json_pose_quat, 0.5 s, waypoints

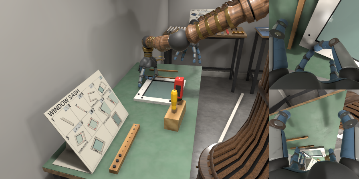R 418 -483 79, 12 32 -94, -42 87 25, 195, tips 0 -109 179, 110 0 179, 0 110 179, -110 0 179. L 692 -199 23, 0 0 -100, -92 40 0, 6, tips 0 12 161, 117 0 177, 0 -13 161, -116 0 177. Base. Camera 442 1147 653, 23 -86 -46, -97 -23 -6
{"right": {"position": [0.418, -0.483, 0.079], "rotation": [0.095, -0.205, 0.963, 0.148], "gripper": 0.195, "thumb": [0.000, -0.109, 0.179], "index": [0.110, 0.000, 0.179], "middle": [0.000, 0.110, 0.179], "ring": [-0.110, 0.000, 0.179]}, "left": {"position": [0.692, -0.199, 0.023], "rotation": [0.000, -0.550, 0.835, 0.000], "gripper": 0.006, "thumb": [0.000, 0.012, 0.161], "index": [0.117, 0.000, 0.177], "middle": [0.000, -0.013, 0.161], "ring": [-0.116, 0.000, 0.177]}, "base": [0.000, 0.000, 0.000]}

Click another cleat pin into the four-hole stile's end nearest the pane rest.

{"right": {"middle": [0.000, 0.109, 0.179], "ring": [-0.109, 0.000, 0.179]}, "left": {"position": [0.691, -0.199, 0.020], "rotation": [0.000, -0.550, 0.835, 0.001], "gripper": 0.013, "thumb": [0.000, 0.016, 0.161], "index": [0.118, 0.000, 0.177], "middle": [0.000, -0.018, 0.161]}}
